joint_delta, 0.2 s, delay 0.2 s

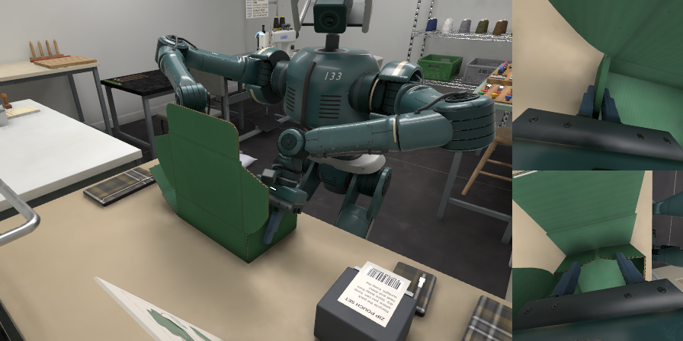R joints 111 32 -111 102 -74 77 -24, 447 -120 83, 0 1 -100, -100 3 0, 66. L joints 102 38 -111 116 -117 68 -96, 489 126 41, 48 -2 -88, -4 -100 1, 14. Torso joints 265. Base. Camera 929 487 501, -67 -58 -47, -65 76 -1

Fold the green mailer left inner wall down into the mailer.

R493497493500494497501501 L496486488483506517494486 T499 B500500500
